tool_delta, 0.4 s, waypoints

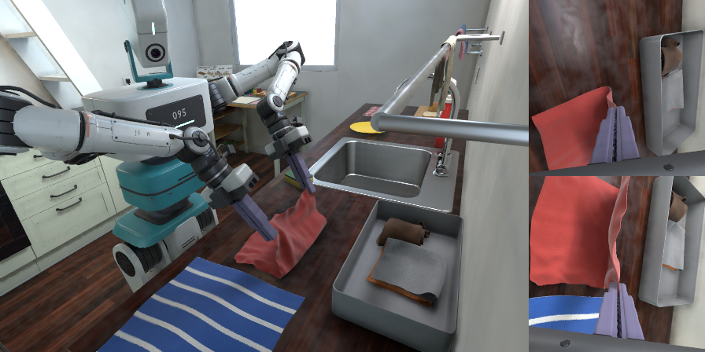R -14 420 563, 57 82 -11, 71 -55 -44, 2. L 100 419 755, 38 82 -43, 71 -55 -43, 2. Base. Camera 1444, -3 44 90, 100 6 0

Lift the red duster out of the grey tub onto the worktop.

R500423496507500501498 L501423498507500499498 B500500500
